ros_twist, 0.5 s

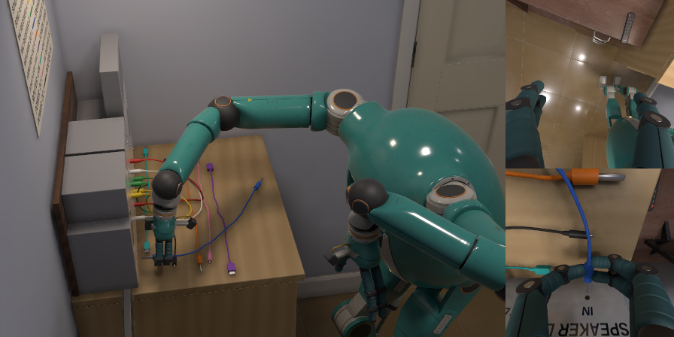R 640 -186 37, 15 -2 -99, 20 98 1, 5, tips 0 -13 130, 12 9 131, -12 9 132. L 366 311 261, 0 0 -100, 0 -100 0, 126, tips 0 75 145, 12 -74 147, -12 -74 147. Base. Camera 980 1171 1305, -33 -74 -58, -91 42 -1

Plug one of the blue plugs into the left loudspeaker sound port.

right_twist: {linear: {x: 0.019, y: -0.008, z: 0.003}, angular: {x: 0.00, y: -0.02, z: 0.08}}
right_gripper: {position: 0.000}
right_thumb: {thumb_x: 0.000, thumb_y: 0.000, thumb_z: 0.000}
right_index: {index_x: 0.000, index_y: 0.000, index_z: 0.000}
right_middle: {middle_x: 0.000, middle_y: 0.000, middle_z: 0.000}
left_twist: {linear: {x: 0.000, y: 0.000, z: 0.000}, angular: {x: 0.00, y: 0.00, z: 0.00}}
left_gripper: {position: 0.126}
left_thumb: {thumb_x: 0.000, thumb_y: 0.000, thumb_z: 0.000}
left_index: {index_x: 0.000, index_y: 0.000, index_z: 0.000}
left_middle: {middle_x: 0.000, middle_y: 0.000, middle_z: 0.000}
cmd_vel: {linear: {x: 0.000, y: 0.000}, angular: {z: 0.000}}
